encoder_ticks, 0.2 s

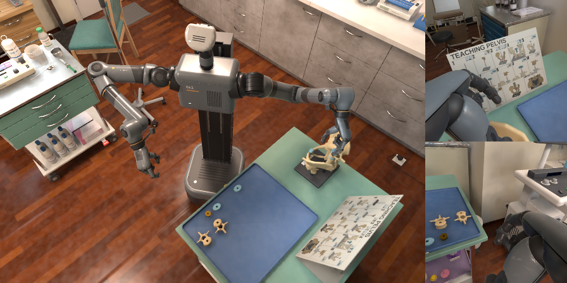R joints 44 96 -51 141 72 -38 69, 484 -145 225, -12 44 -89, 99 15 -6, 28, tips 17 16 108, 27 77 109, 6 43 74, -13 40 67. L joints -33 45 73 126 78 -95 42, 285 586 318, 28 -39 -88, -68 -72 10, 33, tips 17 -14 123, 27 -83 125, 6 -44 74, -13 -40 66. Torso joints 662. Base. Camera 1070 269 1389, -55 -14 -82, -20 98 -3
2552,3140,1466,3650,2863,1614,2837,28,17,16,108,27,77,109,6,43,74,-13,40,67,1677,2563,2881,3483,2940,966,2530,33,17,-14,123,27,-83,125,6,-44,74,-13,-40,66,662,0,0,2048

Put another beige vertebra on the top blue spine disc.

2552,3141,1466,3650,2864,1615,2836,28,17,16,107,27,77,109,6,43,74,-13,40,67,1706,2587,2824,3513,2961,981,2540,19,18,-28,122,26,-66,123,6,-44,72,-13,-40,64,662,0,0,2048
